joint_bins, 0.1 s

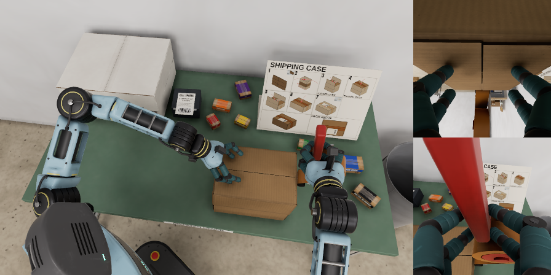R joints 92 55 -59 91 -92 59 -92, 637 -212 387, 75 49 -44, 58 -81 9, 15, tips 18 -18 131, 19 13 129, -19 16 130, -19 -15 131. L joints 122 32 -112 106 -79 37 110, 516 -37 220, 40 -57 -72, 82 58 0, 73, tips 19 45 131, 19 -45 131, -19 -46 131, -19 46 131. Torso joints 572. Base. Camera 191 -250 1062, 35 36 -86, 69 -73 -2

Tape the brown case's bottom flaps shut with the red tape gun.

128 129 127 134 123 127 131 1 128 129 127 127 128 128 127 129 129 128 128 128 128 128 128 128 128 128 128 184 128 128 128 128 128 128 128 128 128 128 128 128 128 128 128 128
